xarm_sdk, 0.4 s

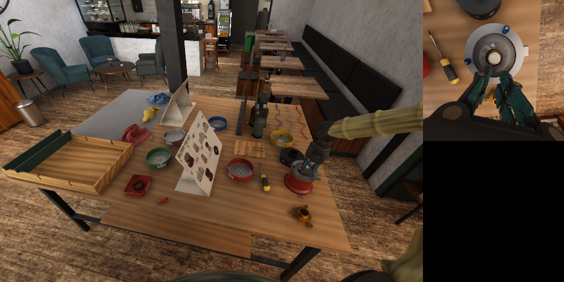R 547 -628 163, 1 0 -100, -80 -60 -1, 21. Base. Head -16 40. Camera 132 -25 818, 74 -21 -64, -27 -96 0
arm.set_servo_cartesian([547.2, -628.2, 163.0, -179.7, -0.3, -52.9])
arm.set_gripper_position(159)
base.move(0.0, 0.0, 0.0)
head.move(-15.9, 40.0)

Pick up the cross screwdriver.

arm.set_servo_cartesian([550.7, -621.9, 195.3, -173.7, -1.7, -50.6])
base.move(-0.1, 0.0, 0.0)
